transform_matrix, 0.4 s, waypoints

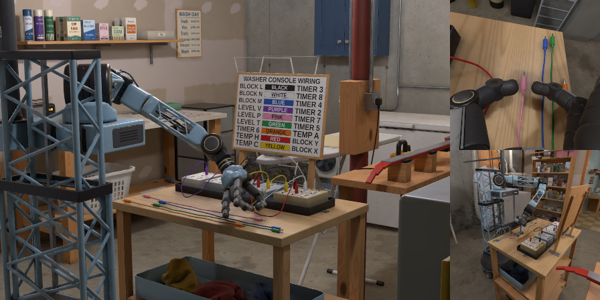R 485 -332 38, -18 -71 -68, -98 13 13, 20, tips 0 -23 158, 30 124 157, 0 21 160, -30 124 157. Base. Camera -1437 -1426 607, 83 53 -16, 53 -85 -1
matrix: 0.004 -0.984 -0.180 0.485 -0.690 0.127 -0.712 -0.332 0.723 0.127 -0.679 0.038; gripper: 0.020; thumb: 0.000 -0.023 0.158; index: 0.030 0.124 0.157; middle: 0.000 0.021 0.160; ring: -0.030 0.124 0.157
base: 0.000 0.000 0.000

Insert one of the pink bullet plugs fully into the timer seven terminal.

matrix: 0.035 -0.980 -0.198 0.485 -0.581 0.141 -0.802 -0.340 0.813 0.143 -0.564 0.014; index: 0.030 0.125 0.157; ring: -0.030 0.123 0.158
